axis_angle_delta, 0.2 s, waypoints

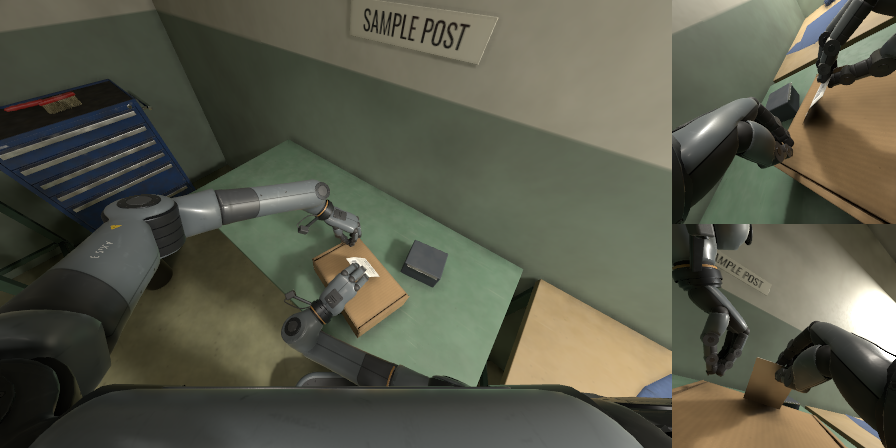R 417 -58 159, 69 -57 -44, 16 -48 87, 0, tips 17 41 123, 24 54 124, 6 54 125, -13 49 121. L 536 -44 128, -3 -17 -99, 14 98 -17, 0, tips 16 -41 123, 24 -52 124, 6 -51 125, -13 -51 121. Base. Head 0 52. Camera 125 0 750, 61 0 -79, 0 -100 0

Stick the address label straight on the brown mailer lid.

right position: 0.0 0.5 -0.7; rotation: -0.96 -0.29 0.01 0.5; gripper: 0.0; thumb: 0.1 0.6 -0.2; index: 0.0 -0.4 -0.2; middle: 0.0 -0.4 -0.2; ring: 0.0 0.0 0.0
left position: 0.0 0.0 0.1; thumb: 0.1 -0.3 -0.1; index: 0.0 0.3 -0.1; middle: 0.0 0.1 -0.1; ring: 0.0 0.0 0.0
base: 0.0 0.0 0.0
